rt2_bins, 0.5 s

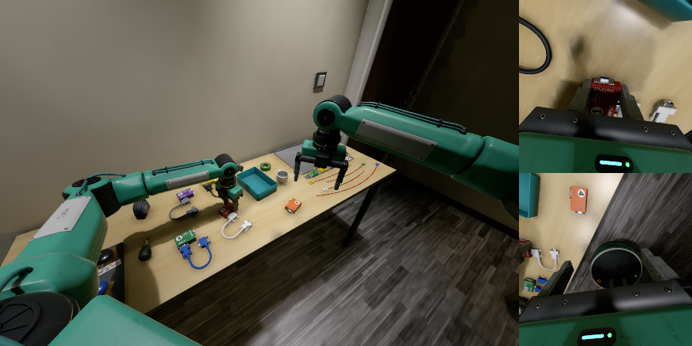R 601 11 246, 0 0 -100, 0 -100 0, 110. L 604 327 18, 0 0 -100, -30 -95 0, 44. Camera 138 31 598, 75 27 -60, 34 -94 0

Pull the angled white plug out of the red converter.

0 123 137 124 144 128 121 82 127 125 148 126 129 124 184
